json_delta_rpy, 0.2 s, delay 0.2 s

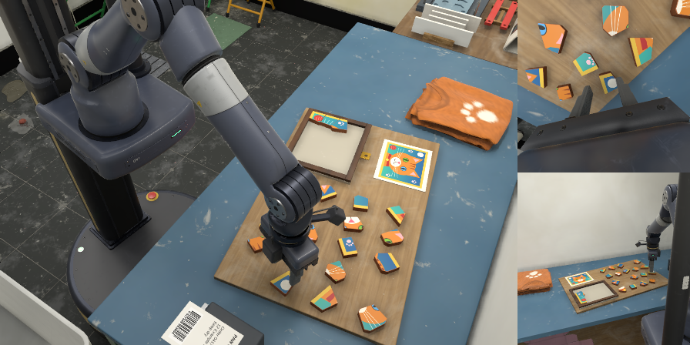R 608 -16 57, 0 0 -100, 97 -26 0, 46. Base. Camera 844 -360 798, -44 49 -75, 75 67 0

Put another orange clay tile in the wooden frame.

{"arm": {"position": {"x": 0.0, "y": -1.2, "z": -0.4}}}
